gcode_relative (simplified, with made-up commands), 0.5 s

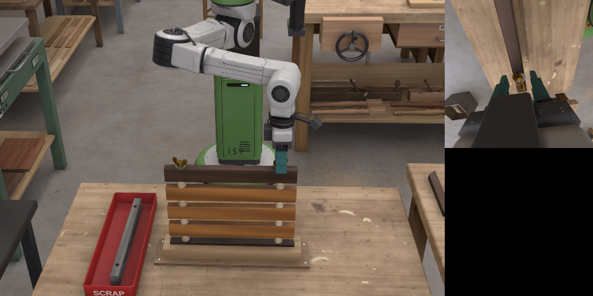R 832 144 1067, 0 0 -100, -100 0 0, 47. Base. Camera 2206 87 1967, -85 -6 -53, -6 100 -2

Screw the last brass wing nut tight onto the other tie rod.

G91 G1 X-0.8 Y0.3 Z0.6 A0.0 B0.0 C49.8 S46.8
